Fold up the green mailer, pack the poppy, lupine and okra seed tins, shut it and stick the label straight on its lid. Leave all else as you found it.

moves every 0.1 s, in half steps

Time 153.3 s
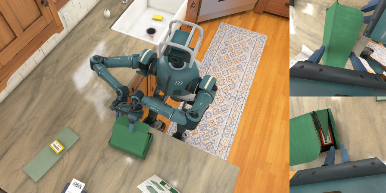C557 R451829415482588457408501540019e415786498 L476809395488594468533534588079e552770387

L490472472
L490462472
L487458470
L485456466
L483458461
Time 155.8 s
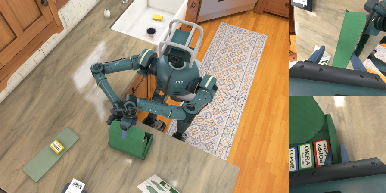C557 R444846397480583448407500535019e416795490 L469791378488594468533534588079e547764393

R500510503500500500531
hold
hold
hold
hold
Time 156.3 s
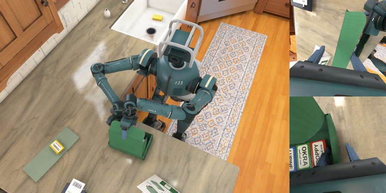C557 R444846397481583448406500535050e416796490 L469792378488594468533534588079e547764393

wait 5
R499504502499500502478
R500498503
R502476513493500502500
R507450522488500505500
R513426530479500509500e493474542
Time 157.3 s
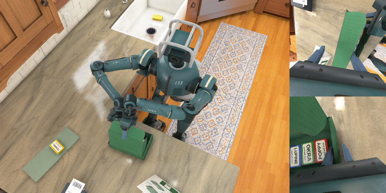C557 R445839400479579443406500535028e415794494 L469792378488594468533534588079e547764393

R518414534472500510514
R519406524468500512500
R516406506468500512500
R508420478468500512500
R501444456471500512500
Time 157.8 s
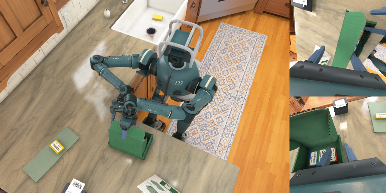C557 R449815402471556423406500535042e414789501 L469791378488594468533534588079e547764393

R492478445478500510500
R482504445483500507500
R484516457
R489516470497500500486
R489512482
